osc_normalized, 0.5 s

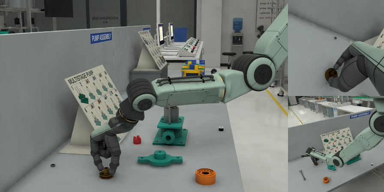R 734 238 29, 0 0 -100, 87 -49 0, 14, tips 20 33 148, 21 79 150, 8 53 90, -13 48 80. Base. Camera 432 1219 448, 18 -96 -20, -98 -18 -1

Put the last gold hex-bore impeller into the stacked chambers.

[0.000, 0.000, 0.000, 0.000, 0.000, 0.000, 0.92, -0.006, 0.042, 0.000, 0.002, -0.046, 0.001, 0.000, 0.000, 0.000, 0.000, 0.000, 0.000, 0.000, 0.000, 0.000]
